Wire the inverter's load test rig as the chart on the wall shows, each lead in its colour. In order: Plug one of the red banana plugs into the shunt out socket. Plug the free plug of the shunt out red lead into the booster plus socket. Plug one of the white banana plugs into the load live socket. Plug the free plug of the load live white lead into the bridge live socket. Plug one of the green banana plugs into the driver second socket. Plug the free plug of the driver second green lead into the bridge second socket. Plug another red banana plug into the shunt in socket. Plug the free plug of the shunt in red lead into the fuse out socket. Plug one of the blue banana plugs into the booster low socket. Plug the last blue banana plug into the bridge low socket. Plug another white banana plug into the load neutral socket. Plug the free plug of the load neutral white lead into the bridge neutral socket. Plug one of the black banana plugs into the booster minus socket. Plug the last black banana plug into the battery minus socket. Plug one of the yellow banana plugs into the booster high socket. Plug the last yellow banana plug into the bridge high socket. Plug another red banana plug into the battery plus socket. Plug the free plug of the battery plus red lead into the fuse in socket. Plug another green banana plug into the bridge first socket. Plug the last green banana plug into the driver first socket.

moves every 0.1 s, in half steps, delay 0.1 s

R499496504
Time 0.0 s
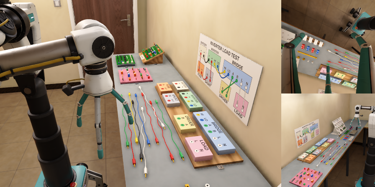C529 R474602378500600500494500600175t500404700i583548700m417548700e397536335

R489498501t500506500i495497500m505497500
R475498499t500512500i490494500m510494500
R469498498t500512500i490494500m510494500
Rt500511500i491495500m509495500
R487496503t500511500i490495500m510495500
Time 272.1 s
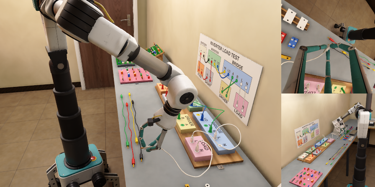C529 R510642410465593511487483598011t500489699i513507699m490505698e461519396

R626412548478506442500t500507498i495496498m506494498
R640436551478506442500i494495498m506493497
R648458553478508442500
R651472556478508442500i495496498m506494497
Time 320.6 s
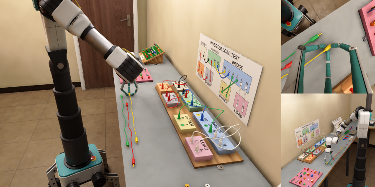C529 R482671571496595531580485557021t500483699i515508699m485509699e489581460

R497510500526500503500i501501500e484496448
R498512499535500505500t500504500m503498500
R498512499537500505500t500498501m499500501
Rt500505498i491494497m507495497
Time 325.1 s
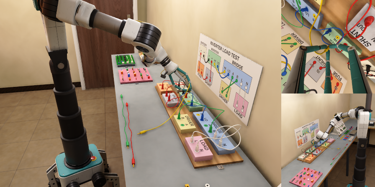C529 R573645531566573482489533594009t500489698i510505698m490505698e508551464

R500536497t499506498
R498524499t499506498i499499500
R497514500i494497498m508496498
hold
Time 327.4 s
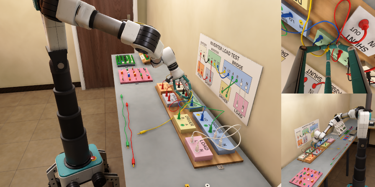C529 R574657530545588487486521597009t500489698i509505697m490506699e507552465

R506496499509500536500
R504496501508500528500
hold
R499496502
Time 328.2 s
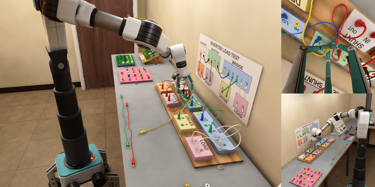C529 R574657530527596492483512598008t500490698i509505697m491506698e509548466

R497498500t500514495i484491493m519488491
R494502501t500520492i477487489m526484487
R494506501t500520492i477487489
R494514501
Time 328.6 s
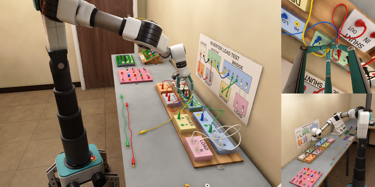C529 R574658530527596492483512598006t500491697i508504697m491506698e509548466

R497522500t500523490i474485486m530482484
R497530500t500526489i470483484m533480482
R497532500t500528487i467481481m537478478
R496532499
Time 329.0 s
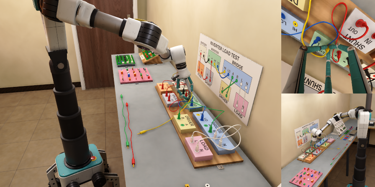C529 R574660530527596492483512598005t500491697i507504696m491505698e509549467

R496530499
hold
hold
hold
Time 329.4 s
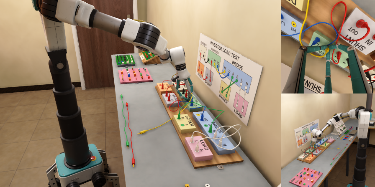C529 R574661530528596493483512598005t500491697i507504696m491505698e508550468

R496512499t500525489i471484485m533481482
R496504499t500512496i486492494m518490492
R496500499t500496501i503502502m499501500
R496496499t500490503i510506504m492505502
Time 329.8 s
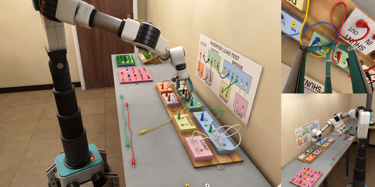C529 R574661530527596493483512598006t500490697i507504696m491505698e508550468

Rt500489503i511507504m491505502
Rt500490502i510506503m492505502
Ri509505502m497502500
Ri508505502m501500500
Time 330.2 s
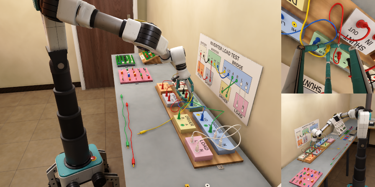C529 R574661530527596492483512598026t500479700i514508699m482510700e508550467

Rt500501500i508505502
Rt500503500m501499500
Ri507504502
R494484501
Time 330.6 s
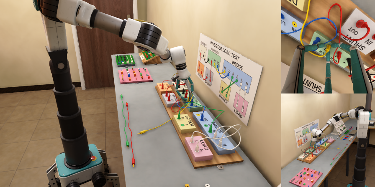C529 R574660530527596492483512598027t500479700i517510699m483510700e509550467

R494462501
R494426498500502500500e508460478
R493390496500508500500i500500501
R486362491499522504500i496497499
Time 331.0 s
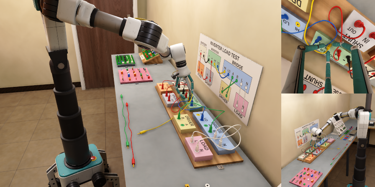C529 R574655530527596492483512598030t500481700i523513701m483510700e509548465

R477350484497540510500i494497499
R462360468496556515500
R440384447495566519500i498499499e501446467
R416418422493570520500e492458447
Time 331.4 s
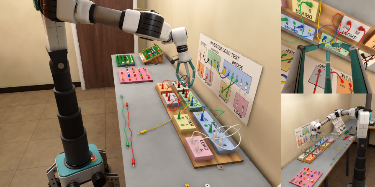C529 R570633527520597487503513599026t500481700i517510700m483510700e510538461

R398450404495572522500e480472424
R384474390495572519500e470486408
R377490385495568519500e461490397
R374504382495564519500e453494393
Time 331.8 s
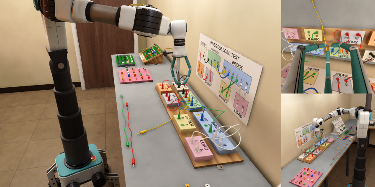C529 R554625511503598480538517591026t500481700i517510699m483510700e508532450

R376518383496560517500e446498393
R379544389496554517500e444506401
R388570397496550515500e447514417
R398596407496546515500
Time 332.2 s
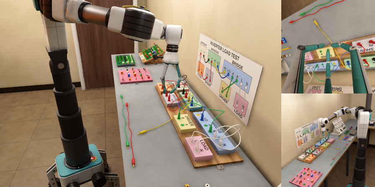C529 R534629493488597480563523574026t500481700i517510699m483510700e500532433

R409614416495544512500
R419620425497538510500
R430614437498532509500
R443598447499522504500
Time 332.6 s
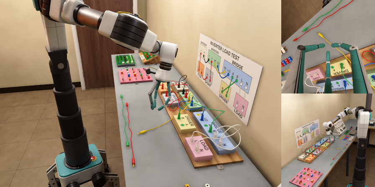C529 R520646480477596481577529557026t500481700i517510699m483510700e493535424

R454582459499516504500
R463564469
R472548477
R479536485
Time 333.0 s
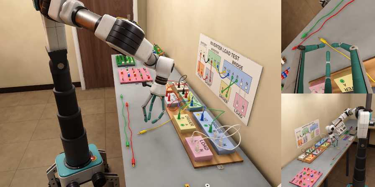C529 R512660474473595483580532550026t500481700i517510699m483510700e490539422

R483526489
R488516493
R493508496
hold
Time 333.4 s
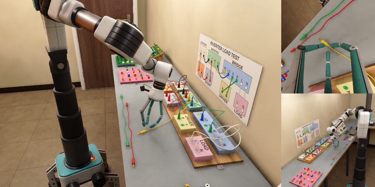C529 R510664472473595483580532550026t500481700i517510699m483510700e490541421

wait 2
Rt500502500m501500500
Rt500506498i494496498m507496498
Rt500501500i498499500m502499500
hold
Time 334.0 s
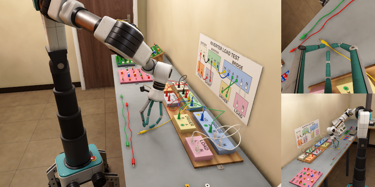C529 R510664472473595483580532550019t500484699i514508698m487508699e489541421

hold
R497498500
R490502497
R484506492501502498500
R475514487
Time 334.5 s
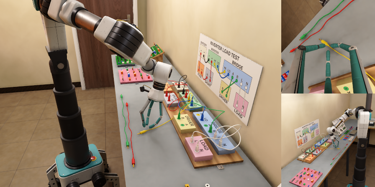C529 R510664472473595483581532550022t500482700i515509699m485508700e489541421

R472518484501504498500
R476522485e495498493
R481520489
R490518494
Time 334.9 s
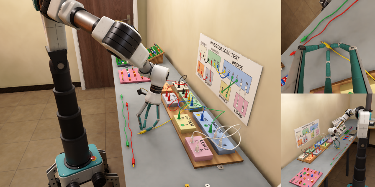C529 R506668469474595484581531549022t500482700i515509699m485508700e488541419

R493514499
R496514499
R496512499
R490508497
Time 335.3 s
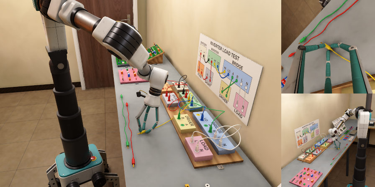C529 R505670469474595484582531549022t500482700i515509699m485508700e488542420

R484506494t500501500
R485506493
R488504495
hold
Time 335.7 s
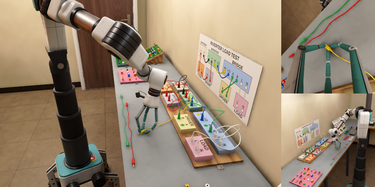C529 R504671468473595484582531549021t500483699i515509699m486508700e488542419

Rm499501500
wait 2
R494506498493500512500i496498500m504498500
R494510498486500523500
R496512499482500531500i496498500m504497500
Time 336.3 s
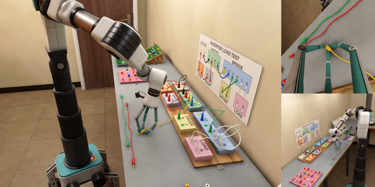C529 R504671468473595484581532549020t500484699i514508699m486509699e488542419

R496510499480500533500i496498500m499500500
R493510499485500524500t500501500i500501500m500501500
Rt500509497i492497497m508497497
Rt500510496m511497497
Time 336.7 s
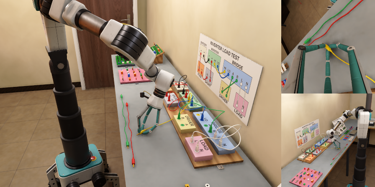C529 R503671468458588475575548545014t500483700i510504699m488505698e494546429

R491504498t500510497i490496497m512496497
R491498498499500502500i489495497m512495497
R493492499t500510497i487494496m513494496
R493484499t500511497i486493495m515493495
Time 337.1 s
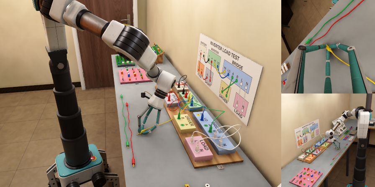C529 R503671467456586474574551544011t500486698i510505698m490505698e495547430

R496472499t500511496i484492493m516492493
R497460500i482491493m518491493
R499454502t500510497i481491492m520491492
R497462500t500510497i479490491m521490491
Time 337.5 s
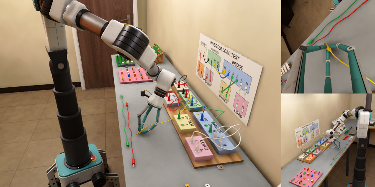C529 R502668467456586474574551544008t500489697i509504698m490505698e494546429

R497476500t500511496i478490490m522490490
Rt500512495i476490489m524489489
Rt500513495i475489489m525489489
hold
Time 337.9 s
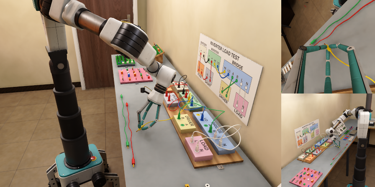C529 R502664467456586474574551544008t500490697i509504698m491505698e493544427

hold
R505472504t500509497i479492491m521491491
R513444506501502496500t500507498i481493492m519493492
R525404511503506487500t500506498i482494493m517494493
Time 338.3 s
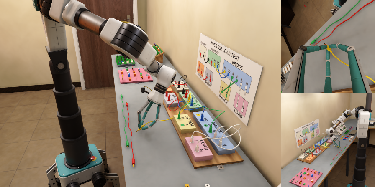C529 R503664467456586474574551544007t500490697i509504698m491505698e493543427

R535376514506512477500t500505499i484495494m516494494e468436442
R550356518509518464500t500505499i484496494m516495494
R566352524511522452500t500504499i485496494m515496494
R588366532514526446500m515496495
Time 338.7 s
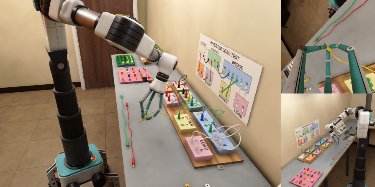C529 R507650469462589477579545542008t500489697i509505698m490505698e489535419

R610384540513528443500t500504499
R628412547515528442500t500503499
R640438551515528442500i485496494m516495494
R647460555516528440500
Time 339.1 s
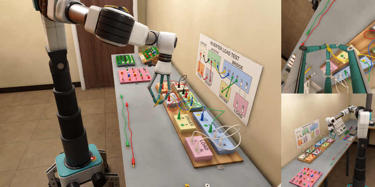C529 R526629475490599488594514531009t500489698i509505698m490505699e484529412

R651476556516528440500e519504518
R651490556514528439500t500503499
R650502557514528439500m516496494
R641532555514528439500t500502499i485497494
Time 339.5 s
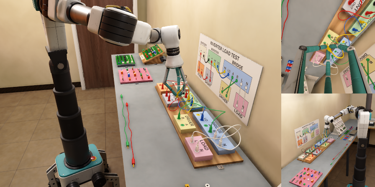C529 R551625484519598495597482516009t500489698i509505698m490505699e486529415

R624566551515526442500
R590596539514522449500
R556612526511516459500t500502500
R527608515506510474500
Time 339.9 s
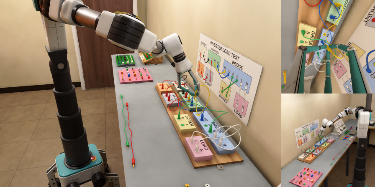C529 R575631491547588497588453499009t500489697i509505698m491505698e492536423

R510594506
R505574504e506534524
R502556501e506526521
R500540503501500498500e504516514
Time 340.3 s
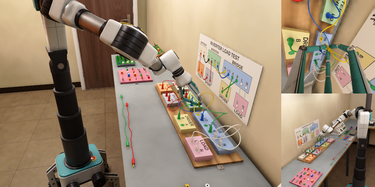C529 R579647493556583497582444494009t500489698i509505698m491505698e493546428

R499528502t500507498i488493496m513493496
R499516502501500498500
Rm513493495
Rt500507498i486493495
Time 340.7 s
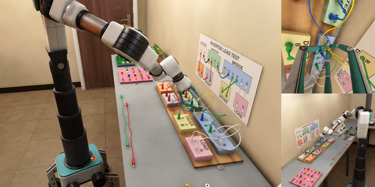C529 R580653493557582497582443494008t500489698i510504699m490505699e494548430

Rm514493495
hold
hold
hold
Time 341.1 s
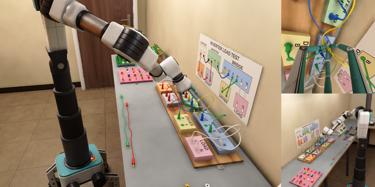C529 R580653493557582497582443494008t500489698i510504699m490504699e494548430

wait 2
R500498503498496506500
R502500504495492509500
R503502505495492509500
R502504504496494507500
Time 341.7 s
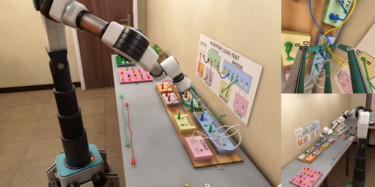C529 R580653494555583497583445496008t500489698i510504699m490504699e494548430

R500506503
hold
R497502500
hold
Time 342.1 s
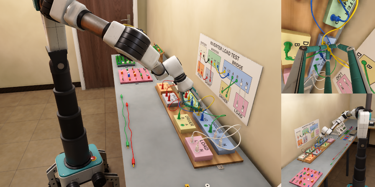C529 R581654494553585497585447498008t500489698i510504699m490504699e495548432

R491498498
R490498497
R490500497
R493500496
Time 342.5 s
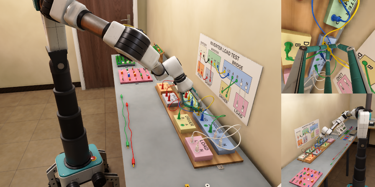C529 R580655494553585497585447499008t500489698i510504699m490504699e495548431

R496502499
R498502499500500503500
R503502500500500516500
R506500499501500530500
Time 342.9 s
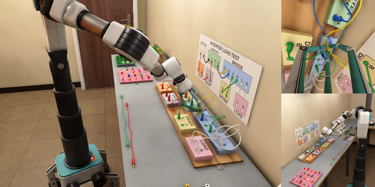C529 R579655493553585497585447499008t500489698i510504699m490504699e495548431

R510496501501502543500
R509494502503500547500
R505494504503500537500
R499496504502500523500
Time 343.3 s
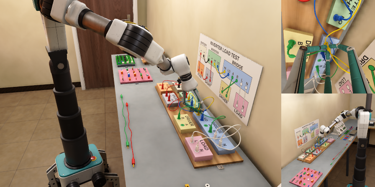C529 R580656493537593498593463498008t500490698i509504699m490504699e498545435

hold
hold
hold
hold
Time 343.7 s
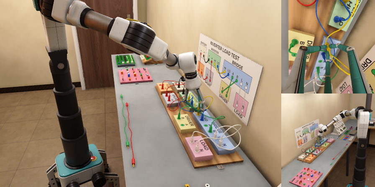C529 R580656493527596499596473498007t500490698i509504699m491504699e500544438

Rt500511496i482491492m518491492
R497500500t500520491i470484485m530484484
R497506500t500528487i461479478m539479477
R497512500
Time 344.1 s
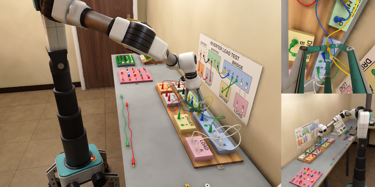C529 R580656493527596499596473498006t500491697i509504698m491504699e500544438

R497522500i461479477
R497528500e503508513
R497534500
R497530500
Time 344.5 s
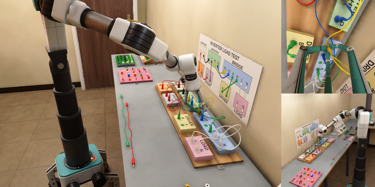C529 R580659493528596499596472498005t500493696i508505698m491505699e501545439

R497530500
hold
hold
hold
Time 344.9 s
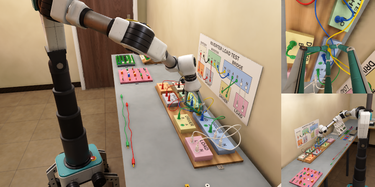C529 R580660494528596499596472497005t500494696i508505698m491505698e501545440

R496522499
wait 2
R497512500t500523490i464478479m537478479
R497502500t500513496i476485488m525485488
R497498500t500497502i496497498m505497498
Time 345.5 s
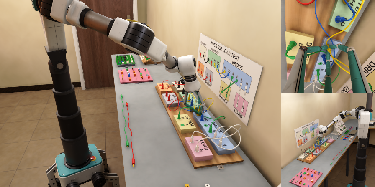C529 R580660494528596499596472498005t500494695i508506698m491506698e501546440

R497494500t500488504i508504501m493504501
Rt500487503i509505501m492505501
Rt500488503i510505502m491505501
Rt500497501i504502501m495503501
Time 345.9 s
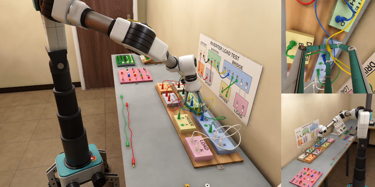C529 R580660493527596499596473498019t500483699i514508699m487508699e501545440

Rm497502500
Rt500502499
Rm499501500
R497496500i499500500
hold
